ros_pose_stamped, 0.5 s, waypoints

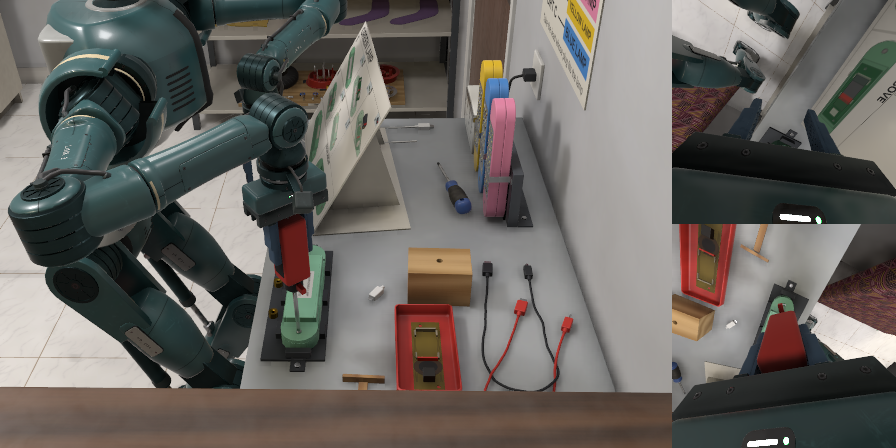R 336 -345 977, 1 0 -100, -80 -60 -1, 42. L 252 5 889, -1 0 -100, 94 35 -1, 60. Base. Camera 468 -1212 1638, -6 81 -58, 100 5 -3
right_pose: {position: {x: 0.3362, y: -0.3447, z: 0.9772}, orientation: {x: -0.893, y: 0.449, z: -0.004, w: 0.002}}
right_gripper: {position: 0.0418}
left_pose: {position: {x: 0.2517, y: 0.0050, z: 0.8887}, orientation: {x: -0.572, y: -0.820, z: 0.004, w: 0.002}}
left_gripper: {position: 0.0601}
base: {forward: 0.0000, left: 0.0000, turn_left: 0.000}

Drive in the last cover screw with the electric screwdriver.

right_pose: {position: {x: 0.3360, y: -0.3440, z: 0.9873}, orientation: {x: -0.915, y: 0.404, z: -0.003, w: 0.002}}
right_gripper: {position: 0.0320}
left_pose: {position: {x: 0.2515, y: 0.0054, z: 0.8887}, orientation: {x: -0.572, y: -0.820, z: 0.004, w: 0.001}}
base: {forward: -0.0003, left: 0.0001, turn_left: 0.000}
